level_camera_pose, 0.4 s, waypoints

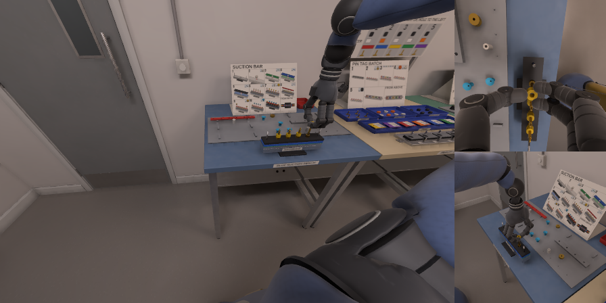R 350 314 570, 1 100 0, 9 0 -100, 7, tips 0 -16 158, 15 14 160, -15 13 159. Base. Camera 428, 0 63 78, 100 0 0
R588579393501600500509500400007t500500500i500500500m500500500 B500500500

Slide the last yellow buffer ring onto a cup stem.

R587580392501600500509500400000t500503499i500497499m500498500
